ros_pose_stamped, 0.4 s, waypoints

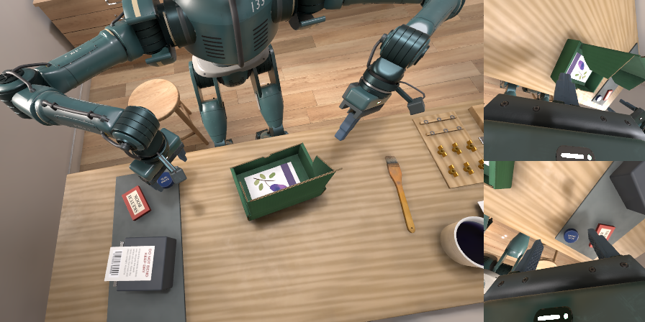R 410 -251 137, -1 -8 -100, 70 -72 5, 85. L 439 180 158, 27 -42 -87, 31 -82 49, 0. Base. Camera 670 -79 680, -40 2 -91, 24 97 -9
right_pose: {position: {x: 0.4101, y: -0.2508, z: 0.1372}, orientation: {x: 0.926, y: 0.375, z: -0.022, w: 0.036}}
right_gripper: {position: 0.0853}
left_pose: {position: {x: 0.4392, y: 0.1795, z: 0.1581}, orientation: {x: 0.948, y: 0.185, z: 0.096, w: 0.239}}
left_gripper: {position: 0.0000}
base: {forward: 0.0000, left: 0.0000, turn_left: 0.000}

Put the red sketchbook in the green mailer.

right_pose: {position: {x: 0.4145, y: -0.3883, z: 0.1219}, orientation: {x: 0.985, y: 0.173, z: 0.000, w: -0.002}}
right_gripper: {position: 0.0733}
left_pose: {position: {x: 0.4392, y: 0.1795, z: 0.1580}, orientation: {x: 0.948, y: 0.186, z: 0.096, w: 0.239}}
left_gripper: {position: 0.0003}
